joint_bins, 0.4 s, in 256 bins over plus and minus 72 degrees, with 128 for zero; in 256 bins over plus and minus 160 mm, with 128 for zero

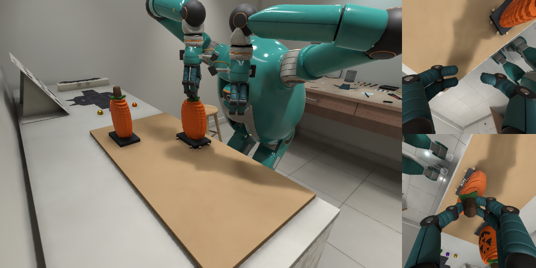R joints 151 41 -92 101 124 -80 53, 399 41 1003, 0 0 -100, 84 54 0, 17, tips 0 -17 145, 12 18 146, -12 16 147. L joints 133 90 -82 127 -65 92 -69, 394 232 984, 1 0 -100, -71 -71 -1, 36, tips 0 28 130, 12 -26 131, -12 -26 131. Torso joints 375. Base. Camera 853 632 1206, -57 -69 -44, -77 63 1

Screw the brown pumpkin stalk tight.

131 127 124 128 131 131 206 5 128 128 128 128 128 128 128 128 128 128 128 128 128 128 128 128 73 128 128 128 128 128 128 128 128 128 128 128 128 128
